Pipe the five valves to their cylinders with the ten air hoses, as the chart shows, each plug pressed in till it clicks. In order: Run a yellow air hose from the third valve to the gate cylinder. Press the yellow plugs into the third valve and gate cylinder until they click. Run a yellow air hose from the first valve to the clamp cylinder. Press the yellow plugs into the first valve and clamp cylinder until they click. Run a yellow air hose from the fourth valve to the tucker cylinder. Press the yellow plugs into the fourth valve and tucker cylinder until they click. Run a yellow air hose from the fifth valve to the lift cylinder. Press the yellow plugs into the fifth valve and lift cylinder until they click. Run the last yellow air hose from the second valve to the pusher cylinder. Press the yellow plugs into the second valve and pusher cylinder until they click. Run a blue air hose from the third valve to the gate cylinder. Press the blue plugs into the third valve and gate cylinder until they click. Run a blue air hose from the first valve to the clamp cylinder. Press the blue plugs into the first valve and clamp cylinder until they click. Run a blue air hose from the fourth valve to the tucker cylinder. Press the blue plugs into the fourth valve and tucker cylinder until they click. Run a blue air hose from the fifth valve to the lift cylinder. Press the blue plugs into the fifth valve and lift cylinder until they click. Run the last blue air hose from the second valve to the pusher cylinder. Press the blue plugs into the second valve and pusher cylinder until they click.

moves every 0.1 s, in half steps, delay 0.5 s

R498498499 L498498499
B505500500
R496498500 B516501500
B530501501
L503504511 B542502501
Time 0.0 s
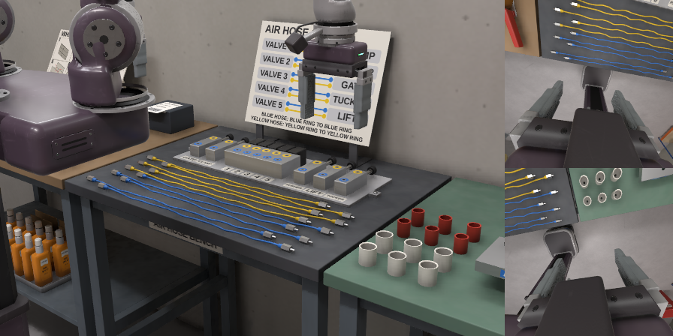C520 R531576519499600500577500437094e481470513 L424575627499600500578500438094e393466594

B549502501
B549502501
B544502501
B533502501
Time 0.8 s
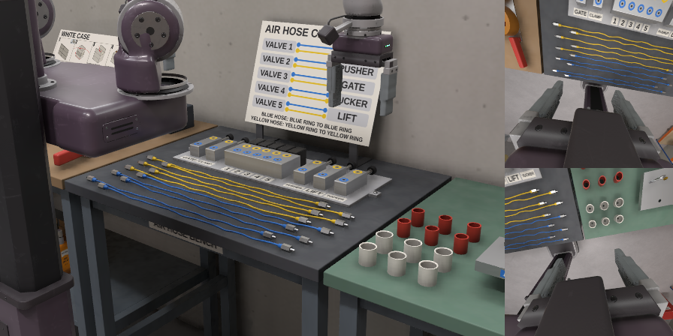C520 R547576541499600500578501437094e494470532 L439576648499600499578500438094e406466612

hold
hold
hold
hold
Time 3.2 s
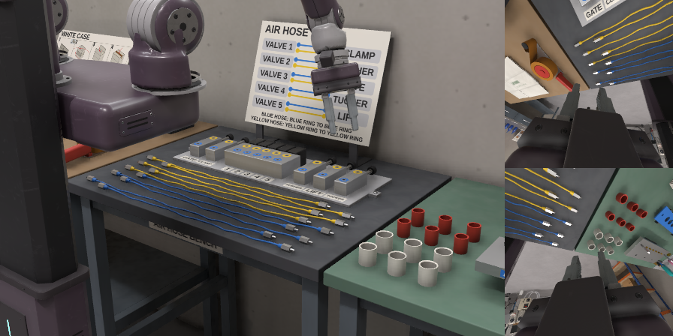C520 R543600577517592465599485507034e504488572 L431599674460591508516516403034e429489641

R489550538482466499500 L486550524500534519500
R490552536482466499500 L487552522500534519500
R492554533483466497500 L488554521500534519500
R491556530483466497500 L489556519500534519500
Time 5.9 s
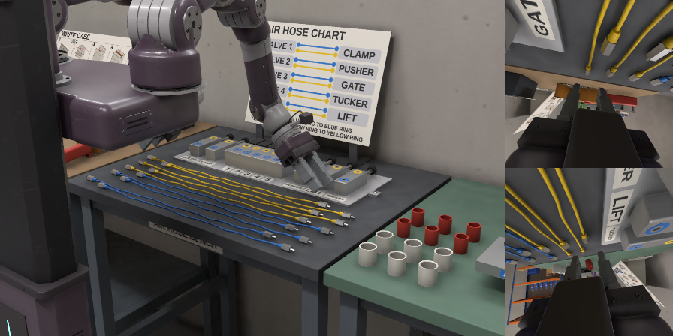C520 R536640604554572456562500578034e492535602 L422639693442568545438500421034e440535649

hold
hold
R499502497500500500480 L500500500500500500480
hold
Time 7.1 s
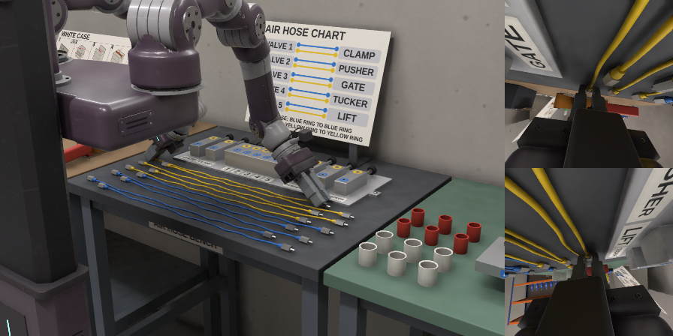C520 R536649603555571456562500578014e492546602 L423648694442568545438500421014e440545649

R480446518526514515500 L499448502496484472500
R479456520528516515500 L500458504495482469500
R480462518528516515500 L499464506495482469500
R480468518528518515500 L499468506496480467500
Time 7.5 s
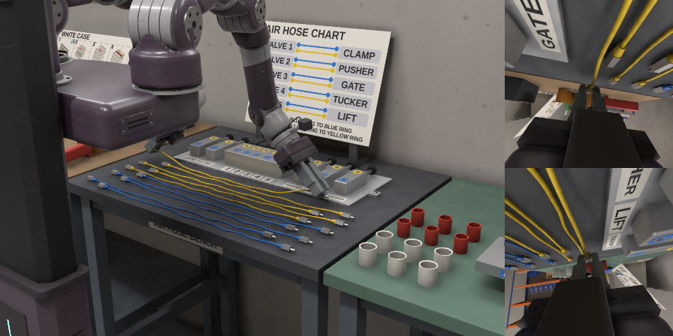C520 R535641605554574459563498578014e492535602 L424640694445571544439502421014e440535649

R480470518530520513500 L498468503496480467500
R479470520530520513500 L498468503498480468500
R479470520530520513500 L501470503498480468500
R480472521531522511500 L501474503498480468500
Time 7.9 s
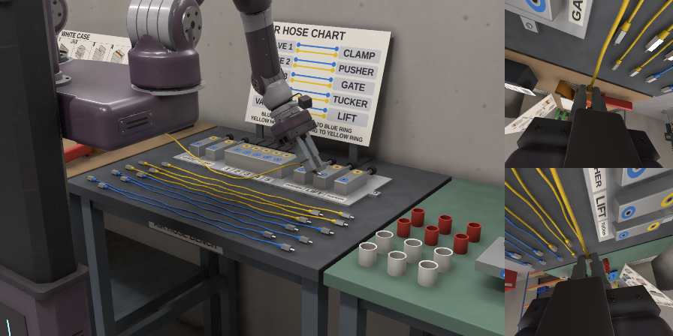C520 R531629609542585469570491570014e493518599 L425629694458582538448512416014e434517651

R479476523531522511500 L502476504500480469500
R478478524530520509500 L505476503500480469500
R477478526530520509500 L506476501499480471500
R476478528530522509500 L508478502499480471500
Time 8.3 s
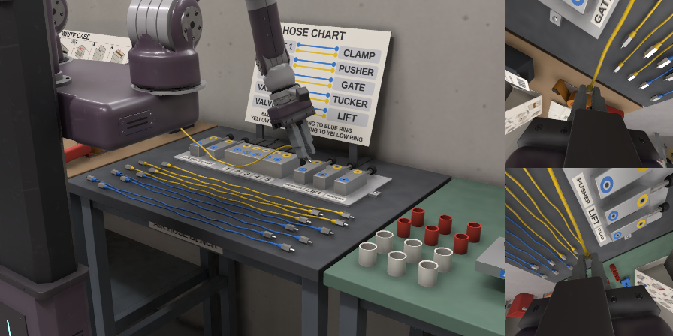C520 R527623613530594483580484557014e493507594 L424622695474591531465521409014e425506653

R477478531530520509500 L509480501500482469500
R473482533530520509500 L513482501500482469500
R472484535530520509500 L514484499500480469500
R473486537531520507500 L516486500498480468500
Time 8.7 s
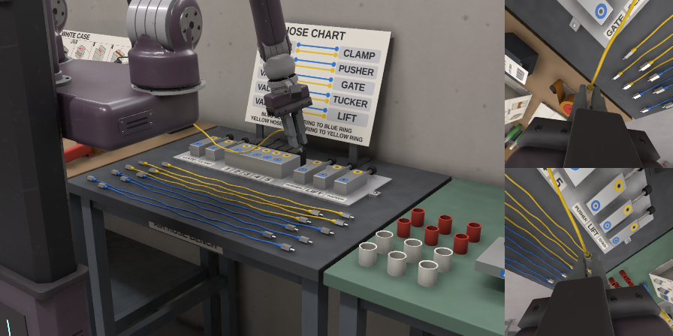C520 R522618618522598500589480540014e493500590 L425617696491596528485526405014e418500653

R473486537533520508500 L518486501498482468500
R471486536533520508500 L517486499498482468500
R471488536531520507500 L519486500501482468500
R472488539531520507500 L521488501499482467500
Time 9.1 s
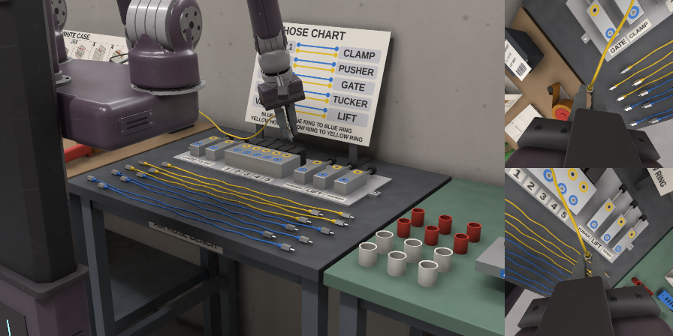C520 R517613625518597518596479521014e491495587 L428613697508596528505527404014e412495654

R473490542531520507500 L525488501498484468500
R471492553531518507500 L538492502495488469500
R468496565530514509500 L557498506496492467500
R470506578530514509500 L582508512494496466500
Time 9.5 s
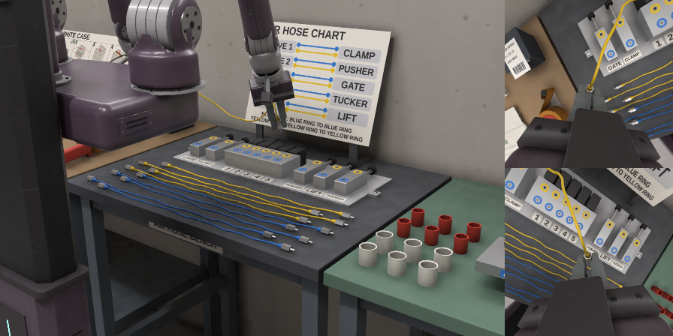C520 R511610634516591537598482501014e487496583 L432610698526592529525523406014e408493656

R476518583530516509500 L597516514493502468500
R491534578522512506500 L593532520496506479500
R504548568512506503500 L576548525498508487500
R513554552 L555558526
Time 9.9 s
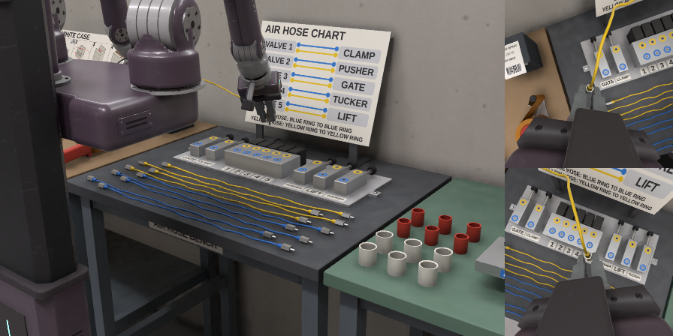C520 R505608644519582554598489482014e482499583 L438608699543584532541514410014e406495657

R516556535 L535558523501504498500
R513552517 L521554512
R507544504500502500500 L509546505
R504534500 L503538499
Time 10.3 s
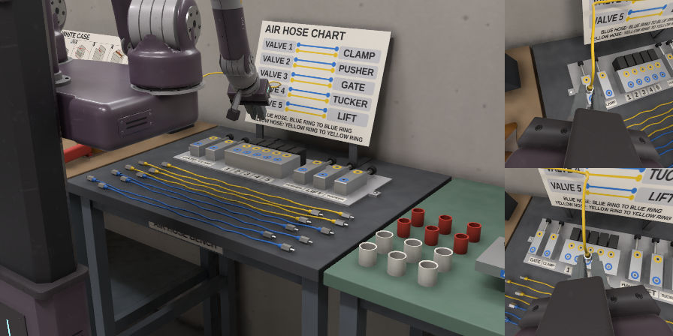C520 R501613661521572566596499471014e479510591 L456613703560575529543501410014e413506662

R501528498 L501530498
R501516498 L501516498
hold
hold
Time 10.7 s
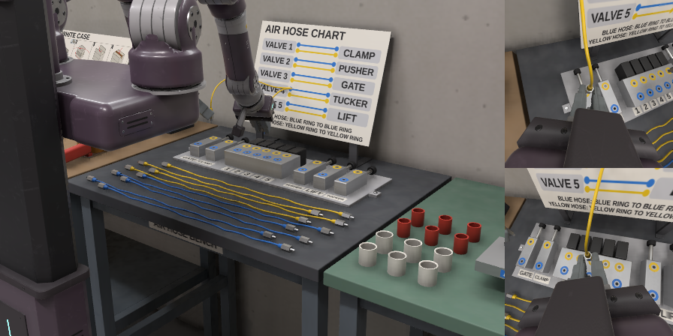C520 R504626671521571567595500470014e481526598 L466627709563573526539499408014e417523666

hold
L499498497
hold
R500496496 L499498497
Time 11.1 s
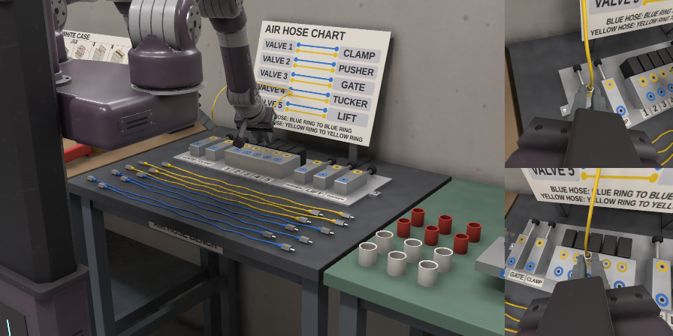C520 R504632671522571567595500469014e481530599 L466632710563573527539500408014e418527666

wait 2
R499498497
hold
R499500497 L499500497
R499510497502500501500 L499510497501500498500
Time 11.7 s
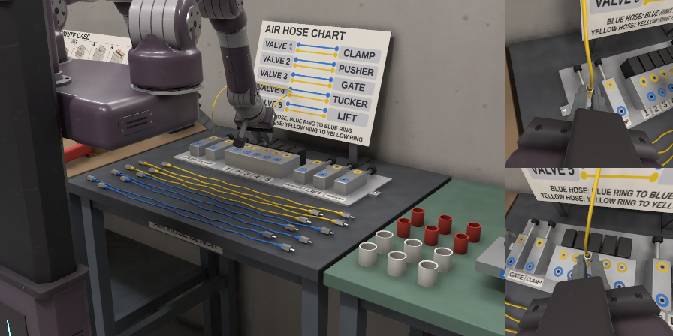C520 R504631671522571567595500469014e481530599 L466632710563573527539500408014e418528666

R500520496503500502500 L499520497
R502518497 L500520496501500498500
R502514497 L502514497
R500512496 L500514496
R499514495 L499514497
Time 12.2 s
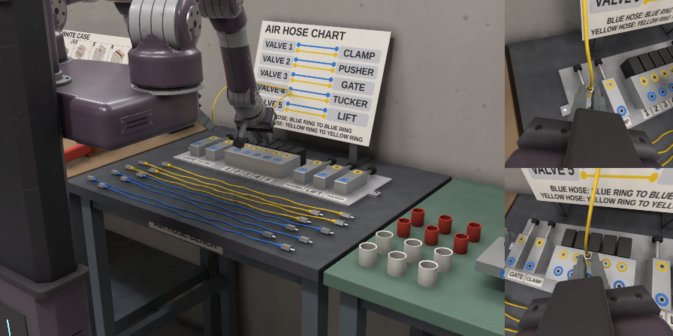C520 R504632671522571567595500469014e481530599 L466633710563573527539500408014e418528666

R498516496 L499516497
hold
R499506497 L499506497
R499500497 L499500497
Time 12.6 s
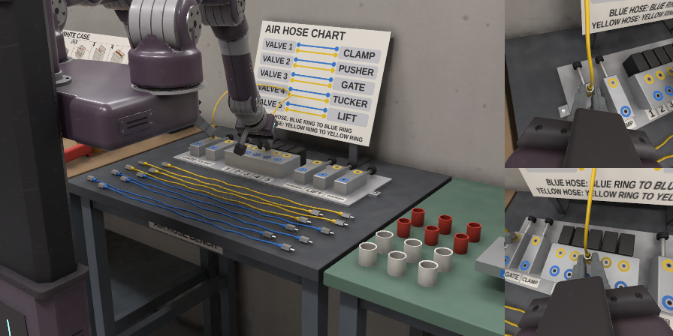C520 R504636671521570568595501469014e482534599 L466637709564572527539500408014e418532666

R499498497 L499498497
hold
hold
R499498497500500500510 L499498497500500500510
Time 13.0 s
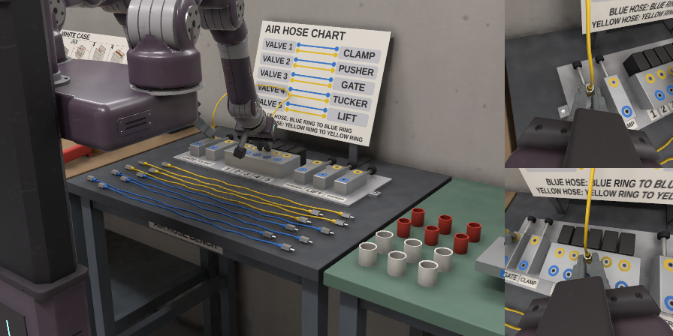C520 R504637671522569569595501469014e482536599 L466638709565571528539500408014e417534667

R499498497500500500507 L499498497500500500507
hold
hold
R502490501499500502500 L505490499
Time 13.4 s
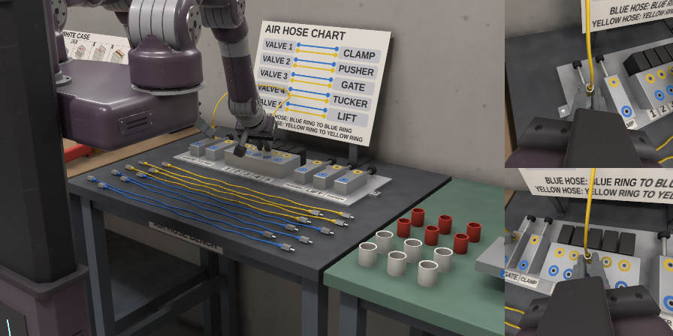C520 R504637671521570568595501469014e482535599 L466638709564572527539500408014e418533667

R506476510496500502500 L513478501
R507470516495500501500 L517472503499500502500
R505474515 L516474505
R504482509497500501500 L511480502501500503500
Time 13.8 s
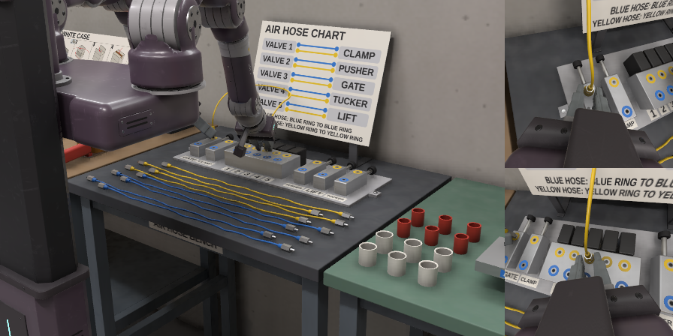C520 R504637671521570568595501469021e482535599 L466638710564572527539500408021e418533667

hold
L501496498500500500500
hold
L499498497
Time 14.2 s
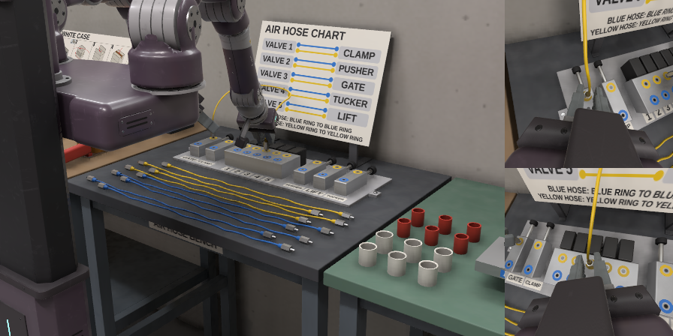C520 R505632674521572566595501469021e482532600 L468634711563573527540499408021e419531666

hold
hold
hold
R499498497500500500480 L498498499500500500480
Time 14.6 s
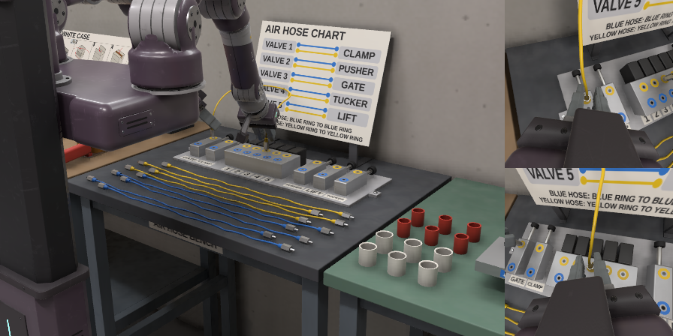C520 R505631675520573565595501469021e482530600 L469632711563573527539500408021e420529666

hold
hold
hold
R499500497
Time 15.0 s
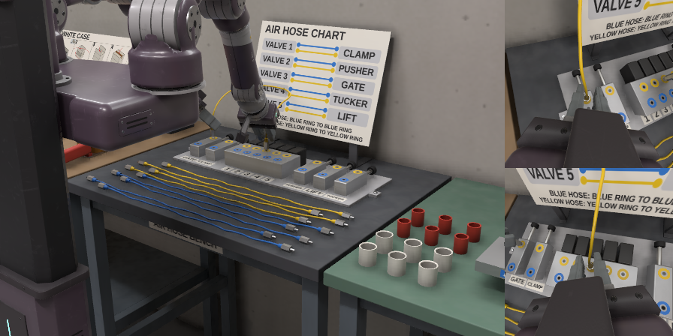C520 R505631675520573565595501469021e482530600 L469632711563573527539500408021e420529666

R500500496 L500500496
R499504495 L500502493
R499512495 L500510493
R498520492 L498518492
R498526492 L498524492
R499528495 L500528493
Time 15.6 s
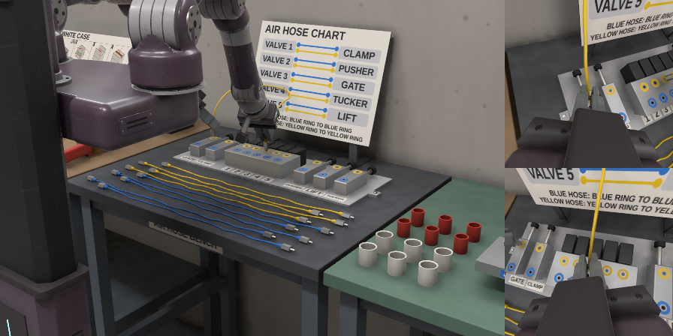C520 R505631675521573565595501469009e482530600 L469632711563573527539500408009e420529666

R500528496
hold
R499512495 L500510496
R500502496 L499502497
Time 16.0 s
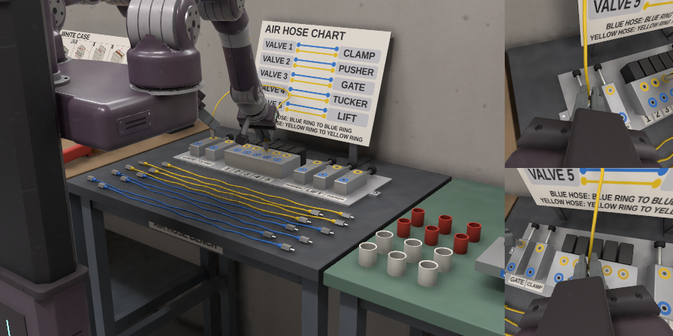C520 R505631674521571567595501469009e482532600 L469633711564572528539501408009e419530666

R499498497 L501496498
R499494497 L501494498
L500492496
hold
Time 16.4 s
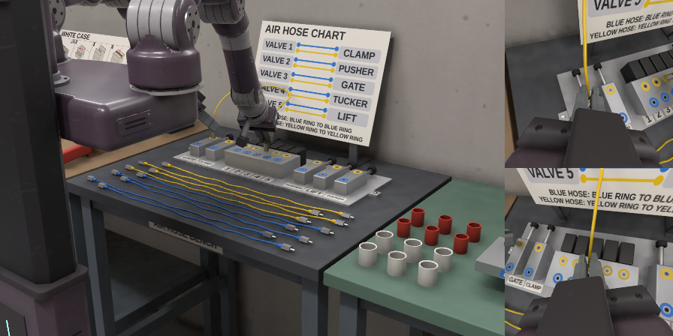C520 R505632675521571567595501469009e482533600 L469634711564572528539500408009e420531666

hold
hold
hold
hold
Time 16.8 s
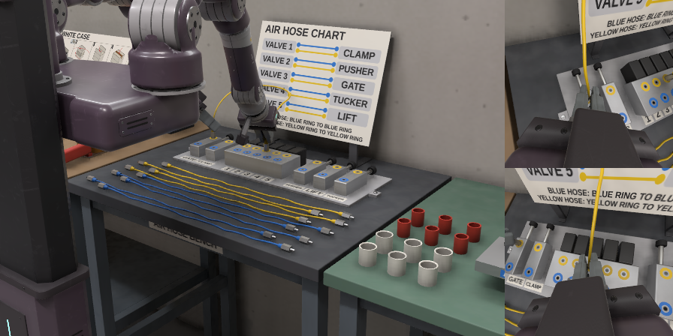C520 R505632675520573565595501469009e482532600 L469634711563573526539499408009e420530666

R499492495 L499492495
hold
hold
R499494495500500500516 L497494493500500500516
hold
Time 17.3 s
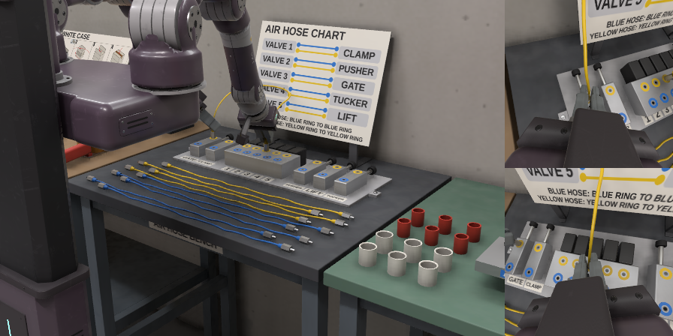C520 R505632675520573565595501469009e482531600 L470633711563573527539500408009e420529666

hold
hold
R499500497 L501498498
R496486484 L486484492500498500500
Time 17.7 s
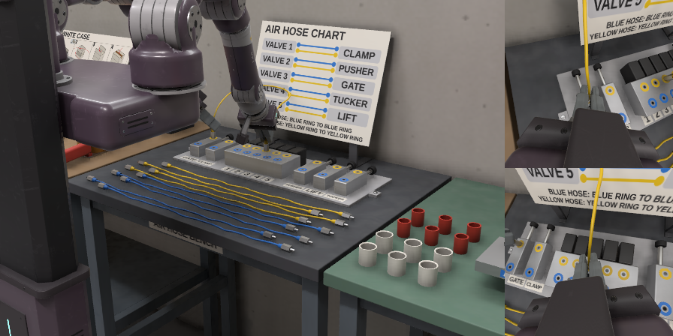C520 R505632675520573565595501469008e482531600 L470633711563573527539500408008e420529666

R489468463 L468466483502496501500
R490458447494494499500 L458458477506500510500
R496460437484488495500 L455460473508504521500
R507470437475486495500 L460468474510508527500
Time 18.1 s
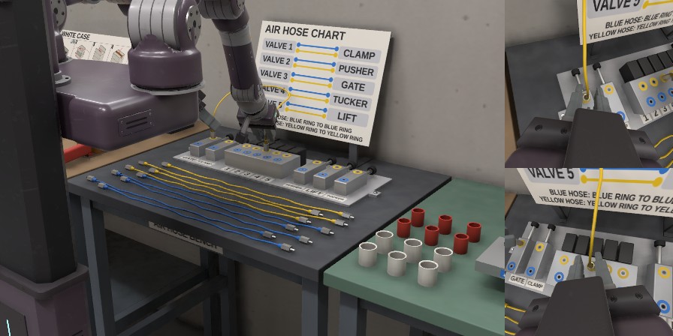C520 R505631674520573565595501469024e482531600 L469632710563573527539500408024e420529666

R517482440469484493500 L468478476509514531500
R528490442469482493500 L476488478508516533500
R532494442470484491500 L481494477507518535500
R532498442470484491500 L481496477507518535500
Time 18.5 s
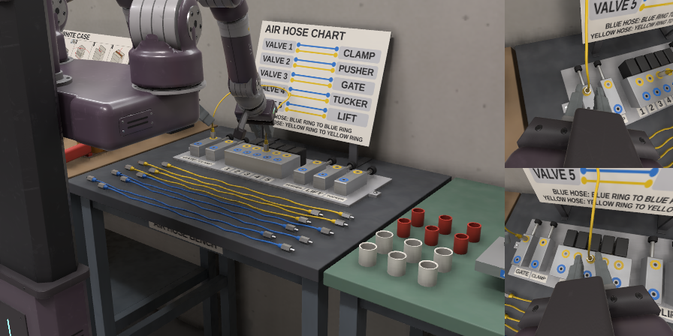C520 R504625666519575563596499472024e482519596 L462626707559576529540504408024e417517664

R530498441469484493500 L482496475507518535500
R531498440467484492500 L482496475507518535500
R533498441467484492500 L481496477506518534500
R533496441467482492500 L481496477504520533500
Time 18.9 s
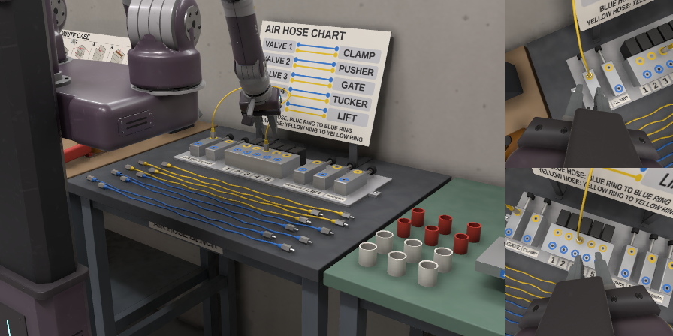C520 R507621655517584551598491484024e485512593 L456622703546584529530516406024e418510661

R532498442467482492500 L481496477504520533500
R532498442467482492500 L482496475506518534500
R533498441467482492500 L482496475506518534500
R533498441468480490500 L481496477503518534500
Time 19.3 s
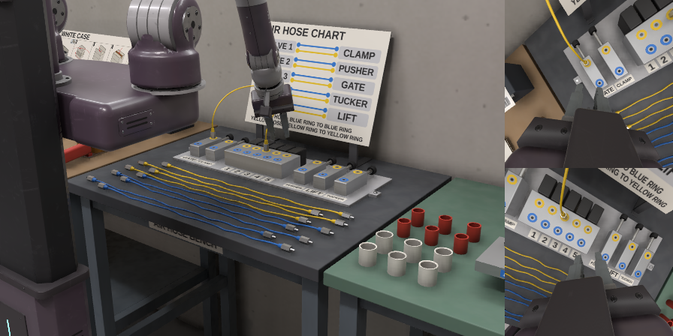C520 R515621642517594531598482501024e490507591 L452621699525592529509527404024e423505654

R532498442468480490500 L481496477501518533500
R530498441467480489500 L481498477502518532500
R532500442467480489500 L480500479502516532500
R532502442468480490500 L480502479502516532500
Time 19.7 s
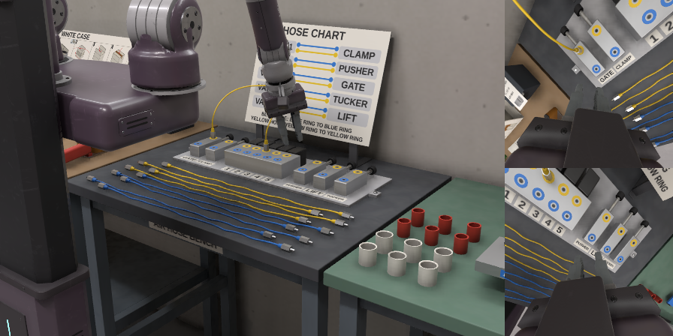C520 R521621632519597514596479517024e492505591 L449620695509595529491530405024e426504650

R531506444468480490500 L483506478502516532500
R528512445468480490500 L483512478503514530500
R527518446468480488500 L483518478503512530500
R528522449468480488500 L484522481503512530500
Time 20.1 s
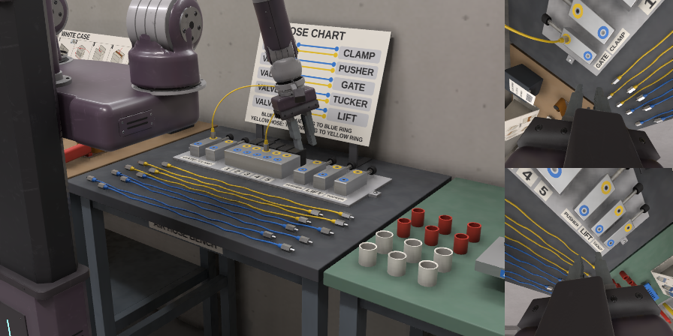C520 R528621620525597495591479536024e494506590 L445620690490595531471527408024e431504647

R526526453469480489500 L485526482503512530500
R523530453470480487500 L485530482504512528500
R522534455470478487500 L485534482504512528500
R521536457472480485500 L484536484504510528500
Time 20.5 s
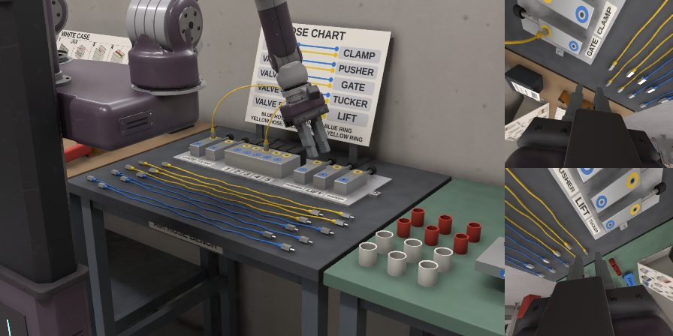C520 R535622608533592478582484554024e496510590 L441621686472590534455519413024e436507644

R522536459473482486500 L486536485505508526500
R520534463480488490500 L488534486505506519500
R516530465488498493500 L488530486502504508500
R508518475 L492518490501502503500
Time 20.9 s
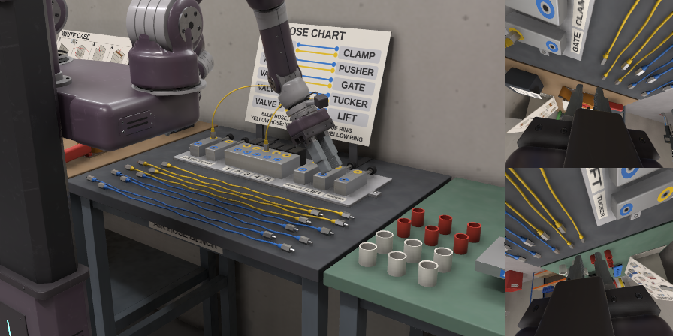C520 R541628598545582464572491569024e498519592 L438627682456581539444510417024e443517641

R502506489 L496506495
hold
hold
hold
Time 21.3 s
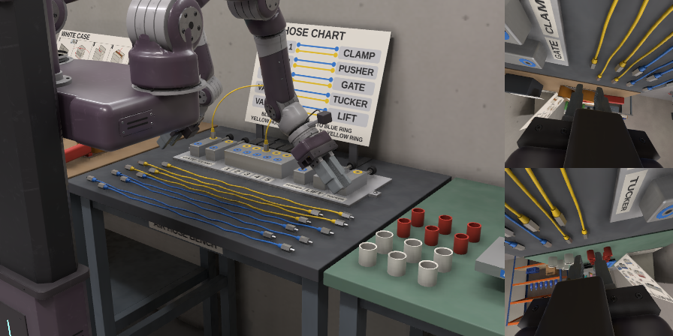C520 R546636590556571456562499578024e499531593 L436635679444570544438500421024e449530638

hold
hold
R499500502 L499500502
L499502502
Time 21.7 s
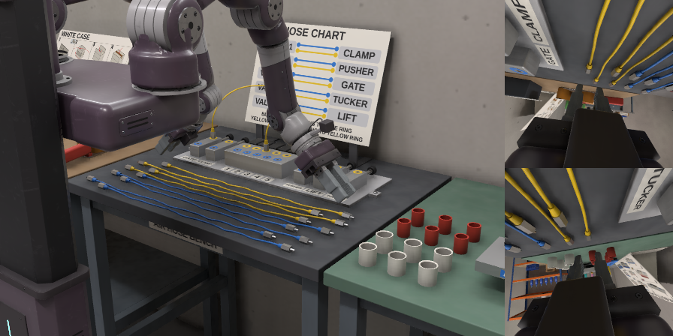C520 R548639587557568454563500578024e500535592 L435638678444570545438500422024e449533638

hold
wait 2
R499524502500506500496 L499522502500500500496
R501548505500512500500 L501544505
R501548505 L502546504
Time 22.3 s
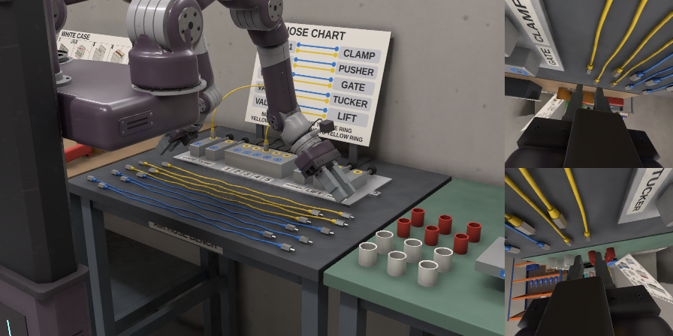C520 R548639587557568454563500578024e500535592 L435638678444570545438500422024e449533638

R499534502 L502532501
R497518498 L498518499
R497506498 L497506498
hold
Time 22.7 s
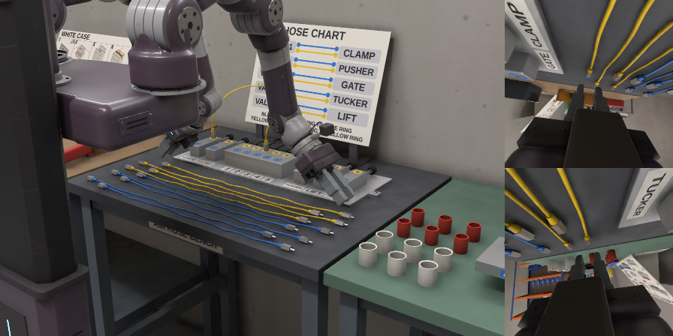C520 R548643587555568452565500576020e500538593 L435642679444570545438500422020e449535638

hold
hold
R500498500500500500480 L498500499500500500480
hold
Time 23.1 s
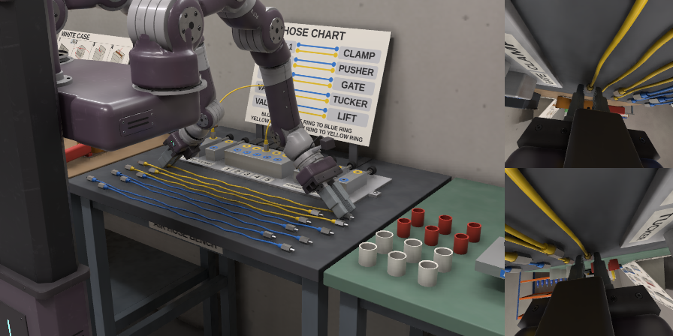C520 R548650588554568451567500574020e500546593 L436648680443569545438500422020e449543638

L499498497
hold
R497486498 L499486497
R495464501502500501500 L502466497501500498500
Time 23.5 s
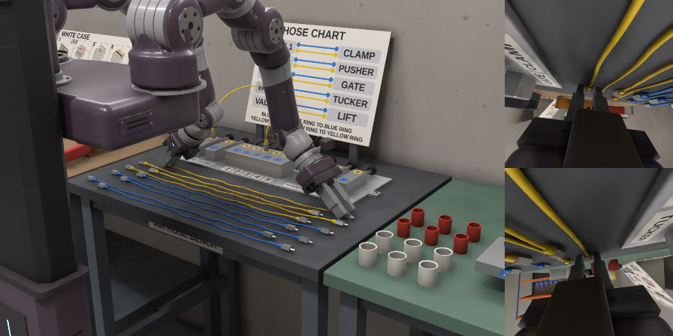C520 R548650588554568451567500574020e500547593 L436648679444570545438500422020e449544638

R491444507508500502500 L502448497501496491500
R485430510514502504500 L501436498499492483500
R479430515520504505500 L497434505498492476500
R476440525525504508500 L493442512498490468500
